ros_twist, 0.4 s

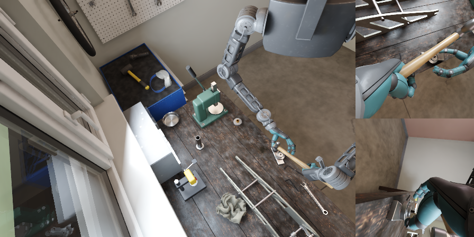R 406 55 45, 86 14 -49, -12 99 8, 66, tips 17 16 125, 21 87 125, 4 106 126, -13 107 121. L 461 195 108, -80 14 -58, -43 53 73, 0, tips 7 -66 107, 13 -31 93, 5 -51 68, -10 -37 60. Base. Camera 968 -103 1243, -43 -35 -83, -36 91 -20

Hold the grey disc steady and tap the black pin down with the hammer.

right_twist: {linear: {x: 0.036, y: 0.003, z: -0.039}, angular: {x: 0.00, y: 0.00, z: 0.00}}
right_gripper: {position: 0.066}
right_thumb: {thumb_x: 0.000, thumb_y: 0.000, thumb_z: 0.000}
right_index: {index_x: 0.000, index_y: 0.000, index_z: 0.000}
right_middle: {middle_x: 0.000, middle_y: 0.000, middle_z: 0.000}
right_ring: {ring_x: 0.000, ring_y: 0.000, ring_z: 0.000}
left_twist: {linear: {x: 0.037, y: -0.096, z: 0.004}, angular: {x: -0.11, y: 0.04, z: -0.02}}
left_gripper: {position: 0.000}
left_thumb: {thumb_x: 0.000, thumb_y: 0.000, thumb_z: 0.000}
left_index: {index_x: 0.000, index_y: 0.000, index_z: 0.000}
left_middle: {middle_x: 0.000, middle_y: 0.000, middle_z: 0.000}
left_ring: {ring_x: 0.000, ring_y: 0.000, ring_z: 0.000}
cmd_vel: {linear: {x: 0.000, y: 0.000}, angular: {z: 0.000}}
